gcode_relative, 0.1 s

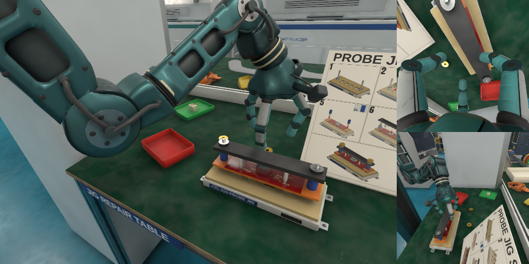R 428 -238 142, 1 0 -100, -44 90 -1, 74, tips 0 -45 152, 40 23 152, -39 23 152. Base. Camera 9 -303 408, 73 42 -53, 46 -89 -8

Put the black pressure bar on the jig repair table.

G91 G1 X-3.8 Y-1.0 Z-13.2 A0.0 B0.1 C-0.1 S74.5
